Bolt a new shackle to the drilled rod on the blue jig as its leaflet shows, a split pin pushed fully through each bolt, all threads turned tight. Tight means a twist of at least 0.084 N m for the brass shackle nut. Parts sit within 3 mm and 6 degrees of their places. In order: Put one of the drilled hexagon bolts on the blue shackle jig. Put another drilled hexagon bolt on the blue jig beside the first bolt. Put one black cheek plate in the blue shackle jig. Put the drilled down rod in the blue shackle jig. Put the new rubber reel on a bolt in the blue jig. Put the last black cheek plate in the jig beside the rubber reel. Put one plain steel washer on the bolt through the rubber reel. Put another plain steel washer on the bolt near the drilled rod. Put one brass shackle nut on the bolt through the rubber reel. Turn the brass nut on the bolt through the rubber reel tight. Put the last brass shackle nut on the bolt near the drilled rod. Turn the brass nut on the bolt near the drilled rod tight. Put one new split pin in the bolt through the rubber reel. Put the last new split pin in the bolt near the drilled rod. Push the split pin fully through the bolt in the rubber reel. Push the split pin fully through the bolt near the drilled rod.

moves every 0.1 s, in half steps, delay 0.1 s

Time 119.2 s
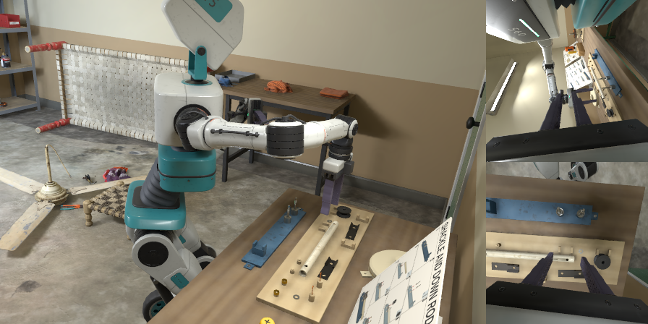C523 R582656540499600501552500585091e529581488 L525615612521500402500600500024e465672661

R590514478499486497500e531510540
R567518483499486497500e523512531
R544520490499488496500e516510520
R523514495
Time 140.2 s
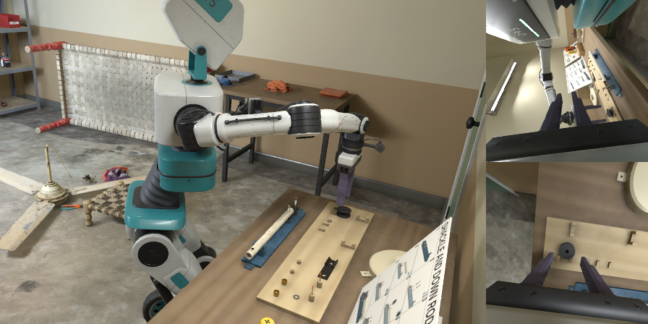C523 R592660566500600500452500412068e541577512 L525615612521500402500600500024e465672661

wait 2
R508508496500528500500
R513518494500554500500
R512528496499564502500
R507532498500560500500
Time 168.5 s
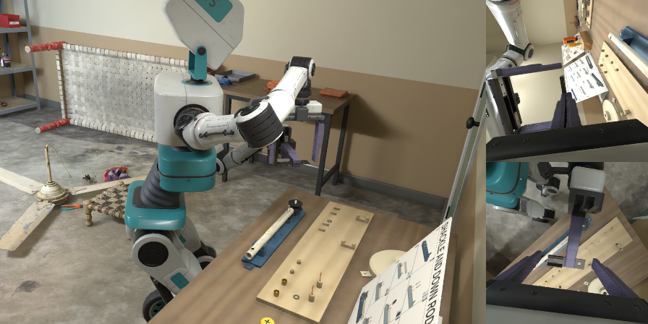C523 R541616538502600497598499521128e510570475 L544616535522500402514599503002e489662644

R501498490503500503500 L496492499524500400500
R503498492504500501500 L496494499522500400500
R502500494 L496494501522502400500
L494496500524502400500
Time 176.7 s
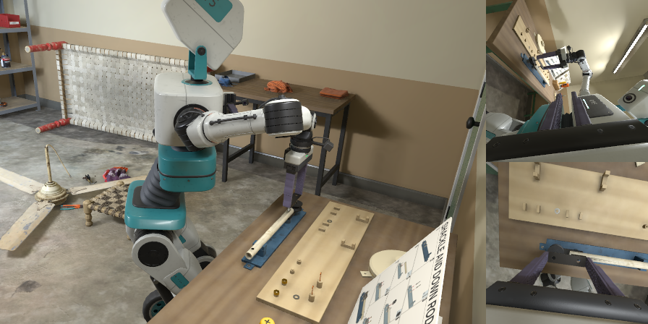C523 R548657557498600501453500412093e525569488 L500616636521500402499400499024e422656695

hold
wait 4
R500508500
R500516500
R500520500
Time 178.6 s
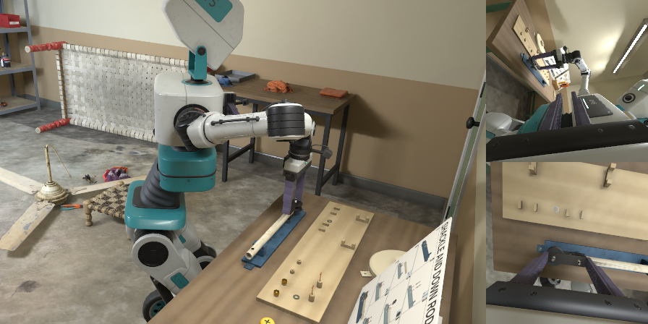C523 R548663557498600501453500412093e527571489 L500616636521500402499400499024e422656695

hold
hold
hold
hold
R504482499498510499460
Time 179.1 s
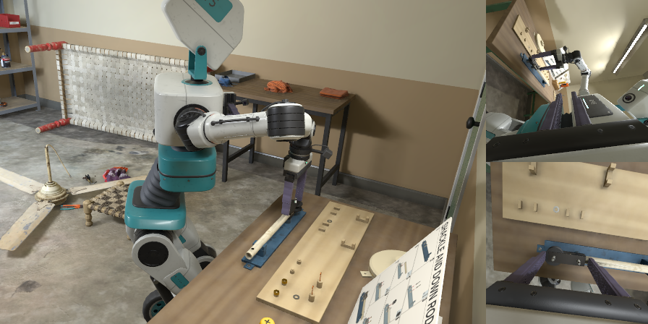C523 R548663557498600501453500412106e527571489 L500616636521500402499400499024e422656695

R515466499498524499460
R540462499500536500460
R565470497500546500500
R586480496498550499460e516488529
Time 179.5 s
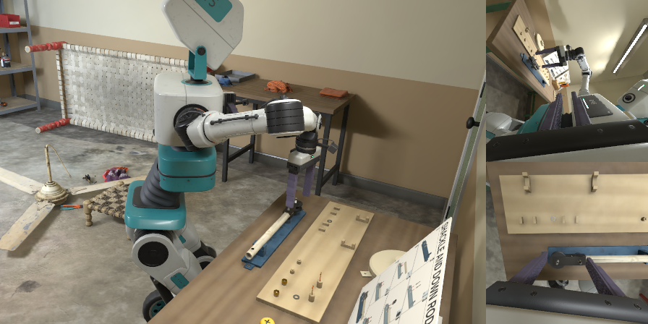C523 R557656556498600501432500427075e526569490 L500616636521500402499400499024e422656695

R597492495498550499460e523492538
R590504497499548497462
R571516497499544497500
R547524497499540497500
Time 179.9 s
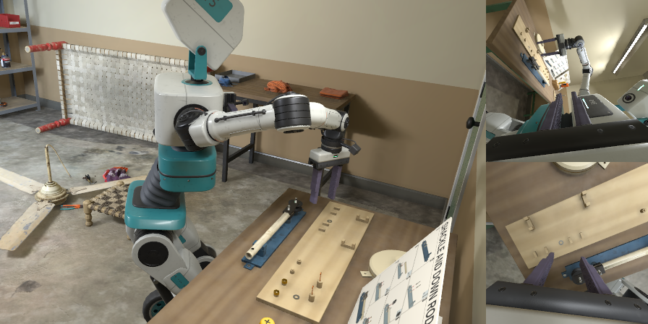C523 R575656555499600500410499456044e532569498 L500616636521500402499400499024e422656695

R528526497499532497500
R513516498501518498500
R504506499501506498500
hold
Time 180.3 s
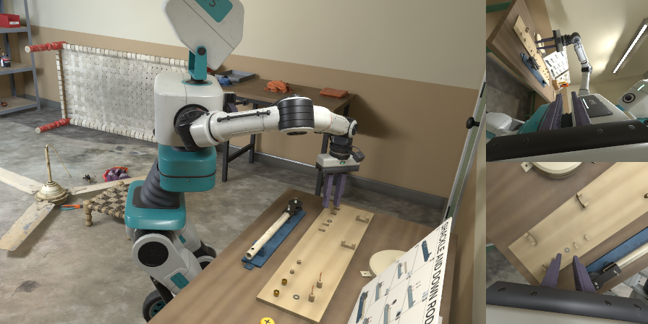C523 R579660555499600500404499471028e533570500 L500616636521500402499400499024e422656695

hold
hold
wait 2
R501514496500526500500e503518492
R503528491500552500500e503524491
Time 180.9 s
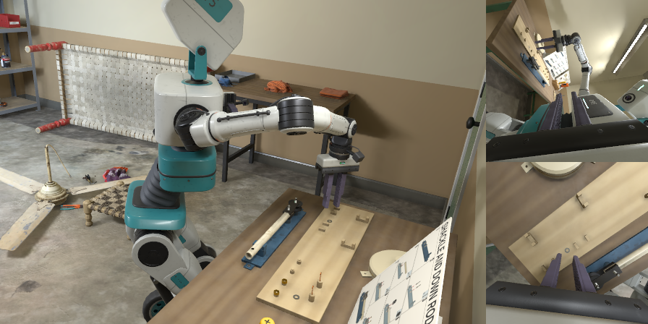C523 R579660555500600500404500473028e534572499 L500616636521500402499400500024e422656695

R503538491500558500500
R502540494500554500500
R501538498500542500500
R501532498500526500500
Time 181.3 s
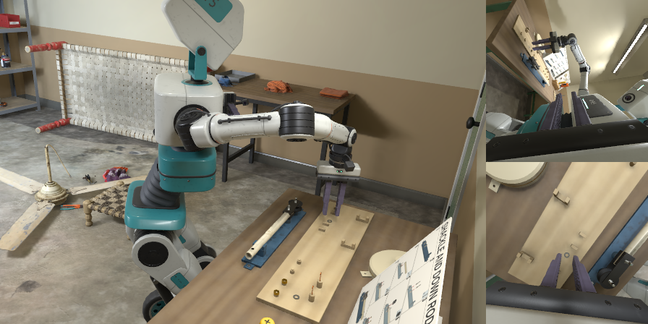C523 R580669553500600500401500515028e535575499 L500616636521500402499400499024e422656695

R500524500500512500500
R500516500500502500495
R502508501
R500504500500500500495
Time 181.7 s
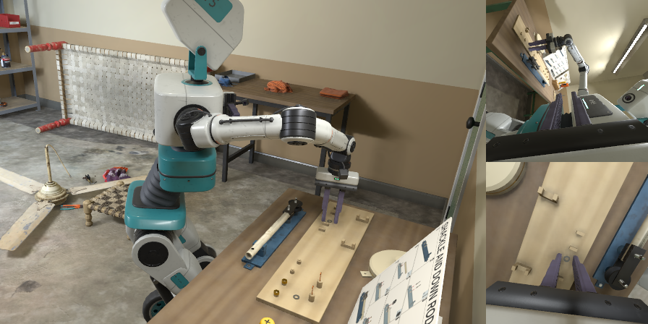C523 R580673553500600500403500523028e536577500 L500616636521500402499400499024e422656695

hold
hold
R500502500499498502495
hold
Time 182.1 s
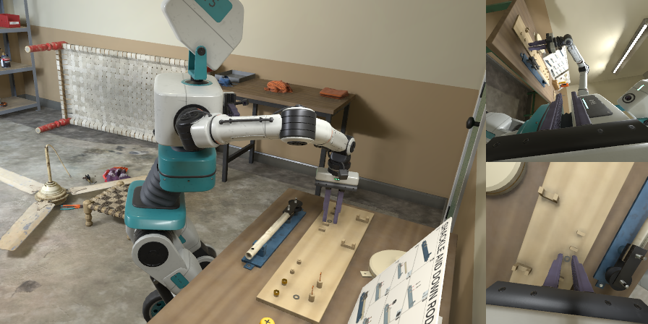C523 R580673553500600500403500523018e536577500 L500616636521500402499400499024e422656695

R500504500500500500495
hold
R498504499500500500495
hold
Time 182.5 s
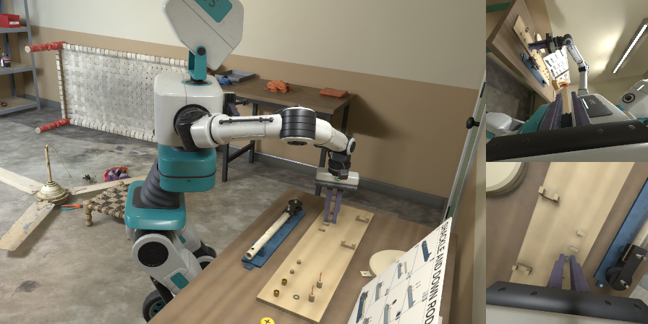C523 R580673553500600500403500523014e536577499 L500616636521500402499400500024e422656695

hold
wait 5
R498480499
R495454502499496502500
R477434511500482500500
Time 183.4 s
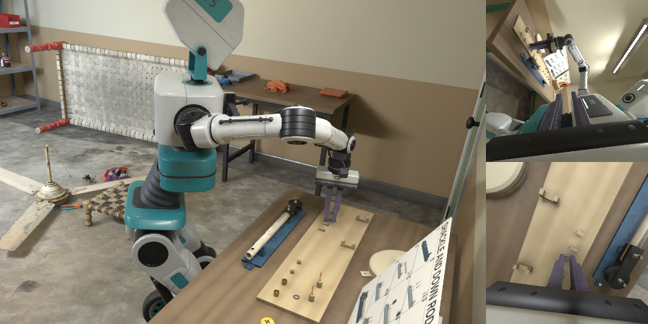C523 R580668553500600500402500522014e535575499 L500616636521500402499400499024e422656695

R449428519500466500500
R423432528500460500500
R405444535499460502500
R407466536499460502500e484472497
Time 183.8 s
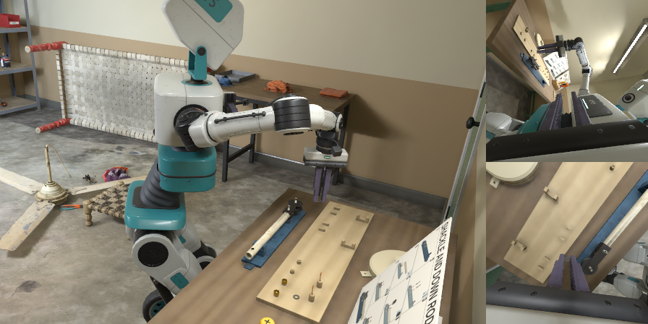C523 R564654559501600500400501494014e529568495 L500616636521500402499400500024e422656695

R418488531499462502500
R447514520501472503500
R478528509501480503500
R493524502
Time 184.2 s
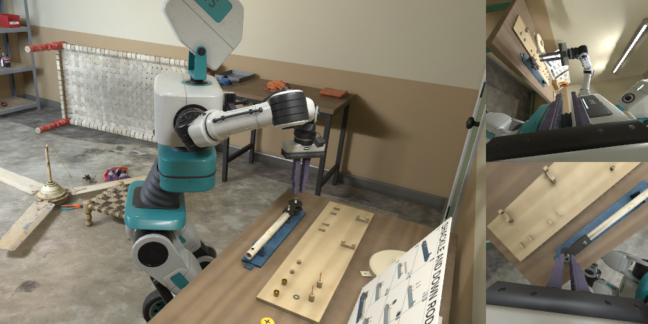C523 R552655564500600500404500472014e529566496 L500616636521500402499400500024e422656695

hold
hold
R502500501500500500500
R502500501
hold
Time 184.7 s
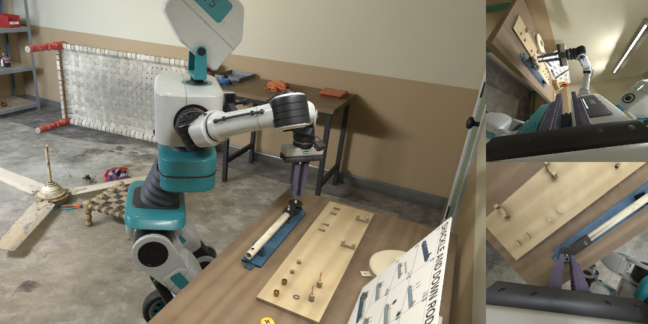C523 R552657564500600500404500471014e530567496 L500616636521500402499400499024e422656695

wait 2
R500508500
R500518500
R500522500
R498520499
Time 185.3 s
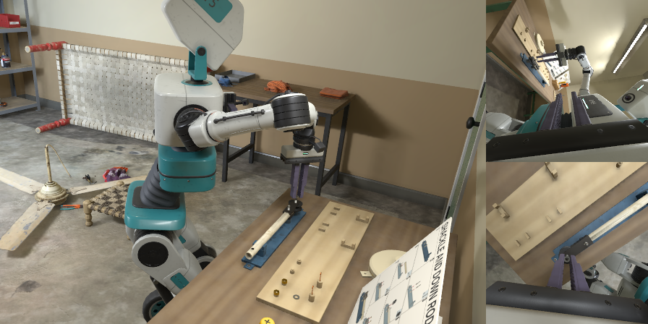C523 R552659564500600500404500471014e530568496 L500616636521500402499400499024e422656695

R500518500
R500516500
R500510500
hold
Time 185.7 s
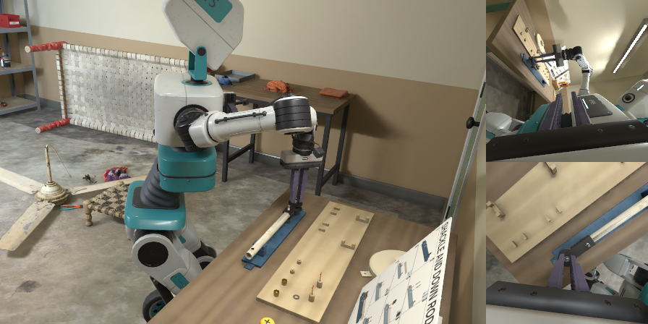C523 R552663564500600500404500471014e531570497 L500616636521500402499400499024e422656695

hold
R500500500500500500514
hold
hold
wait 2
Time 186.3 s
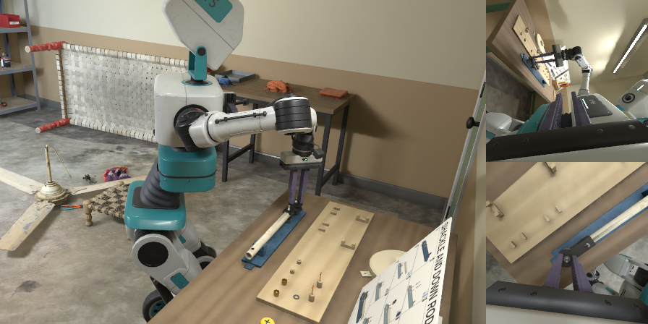C523 R552663564500600500404500471028e531570497 L500616636521500402499400499024e422656695

hold
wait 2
R501480498500506500500
R499462489500514500500
R496466456500530500500
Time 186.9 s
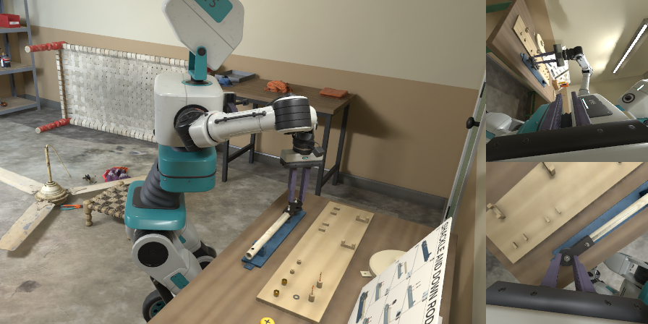C523 R552659563500600500403500476028e530568495 L500616636521500402499400500024e422656695

R493480422500544500500
R491490397500546500500
R491494385500542500500
R488496380499536502500e415564409
